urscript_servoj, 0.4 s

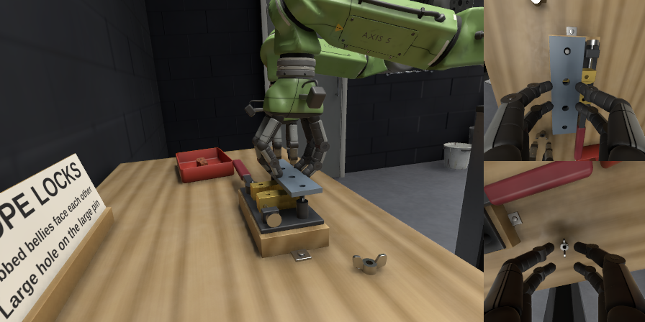R joints -4 -21 63 59 136 125 -115, 465 -171 922, 0 0 -100, -26 -96 0, 29, tips 18 -23 147, 18 23 147, -18 23 147, -18 -23 146. L joints -23 6 35 68 131 130 -27, 529 19 958, 10 -1 -99, 99 -3 10, 34, tips 19 24 144, 18 -26 146, -18 -26 146, -18 27 145. Torso joints 826. Base. Camera 690 439 1100, -18 -95 -27, -98 21 -7
servoj([-0.0683, -0.3748, 1.1044, 1.0241, 2.3791, 2.1819, -1.9995]) # right
rq_move(196) # right
set_thumb([0.018, -0.023, 0.147]) # right
set_index([0.018, 0.023, 0.147]) # right
set_middle([-0.018, 0.023, 0.147]) # right
set_ring([-0.018, -0.023, 0.146]) # right
servoj([-0.3959, 0.1067, 0.6173, 1.1801, 2.2882, 2.2677, -0.4648]) # left
rq_move(187) # left
set_thumb([0.019, 0.024, 0.144]) # left
set_index([0.018, -0.026, 0.146]) # left
set_middle([-0.018, -0.026, 0.146]) # left
set_ring([-0.018, 0.027, 0.145]) # left
set_torso([0.826])
set_base([0.000, 0.000, 0.0000])

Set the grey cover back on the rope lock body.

servoj([-0.0686, -0.3790, 1.1051, 1.0277, 2.3795, 2.1811, -1.9987]) # right
rq_move(195) # right
set_ring([-0.018, -0.023, 0.147]) # right
servoj([-0.3963, 0.1117, 0.5900, 1.1788, 2.3135, 2.2284, -0.4390]) # left
rq_move(218) # left
set_thumb([0.019, -0.007, 0.128]) # left
set_index([0.018, 0.019, 0.124]) # left
set_middle([-0.018, 0.019, 0.123]) # left
set_ring([-0.018, -0.022, 0.112]) # left
